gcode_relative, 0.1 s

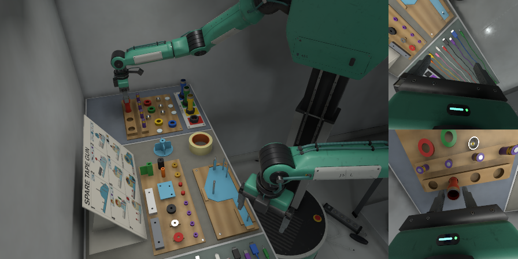R 316 -836 103, -1 0 -100, 65 76 -1, 46. L 652 31 253, 0 0 -100, 0 100 0, 110. Base. Camera 1105 118 929, -62 -42 -66, -57 82 1

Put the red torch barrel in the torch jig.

T1 G91 G1 X-0.2 Y0.2 Z-3.1
